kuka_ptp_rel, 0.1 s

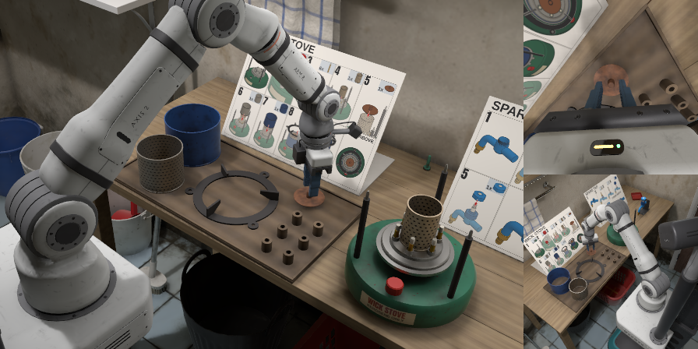R joints 11 43 95 0 41 24, 626 -112 47, 1 0 -100, -58 -81 -1, 30. Torso joints 487. Base. Camera -295 -703 884, 63 50 -60, 64 -76 4

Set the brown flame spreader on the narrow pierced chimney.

PTP_REL {A1 0.00, A2 0.53, A3 -0.10, A4 0.01, A5 -0.41, A6 -0.01}
